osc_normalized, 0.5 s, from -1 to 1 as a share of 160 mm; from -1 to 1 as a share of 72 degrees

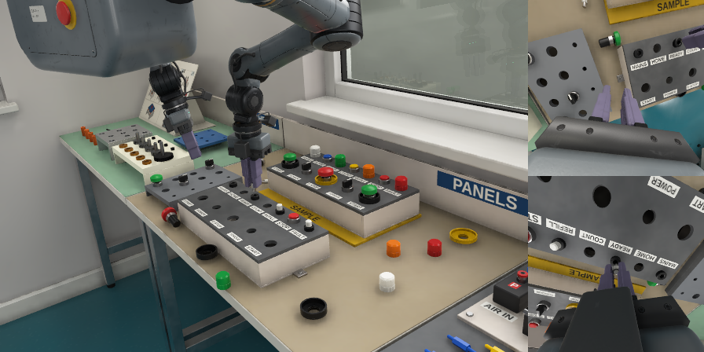R 352 60 110, 0 1 -100, -26 96 1, 11. L 348 270 150, 8 -28 -96, -63 -75 17, 22. Base. Camera -474 -803 601, 66 66 -37, 67 -73 -10

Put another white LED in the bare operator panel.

[-0.002, 0.000, -0.002, -0.002, -0.001, 0.002, 0.99, 0.087, 0.468, -0.265, 0.151, 0.080, 0.214, 0.53, 0.000, 0.000, 0.000]
